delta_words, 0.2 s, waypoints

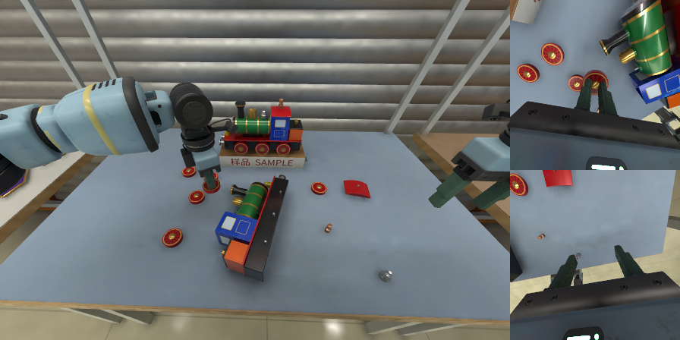R 375 268 203, -1 100 0, 100 1 -4, 70. L -120 357 334, 1 100 -1, 44 -1 -90, 14. Base. Camera 447, 0 69 73, 100 0 0

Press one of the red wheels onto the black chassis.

R right 0 open 1 L right 58 up 14 near 7 cw 14 close 14
